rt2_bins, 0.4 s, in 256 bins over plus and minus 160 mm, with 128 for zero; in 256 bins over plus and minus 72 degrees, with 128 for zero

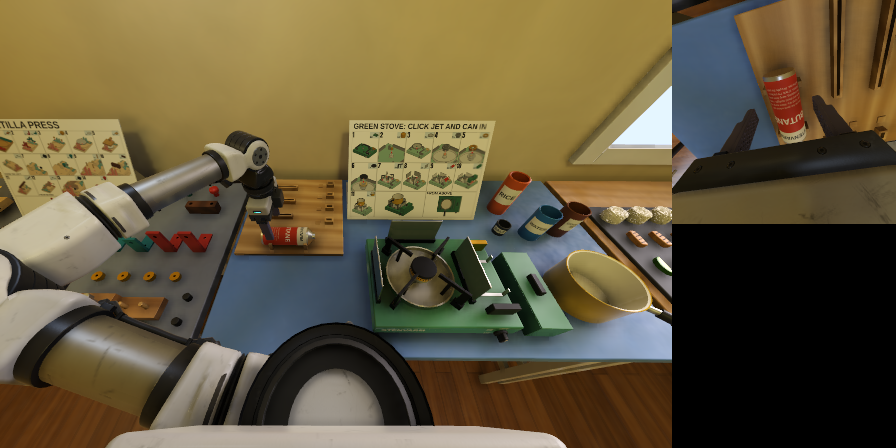R 644 175 97, 1 0 -100, 100 -1 1, 76. Base. Head 0 50. Camera 247 0 567, 64 0 -77, 0 -100 0

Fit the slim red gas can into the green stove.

0 129 106 96 128 128 128 78 128 128 128 128 128
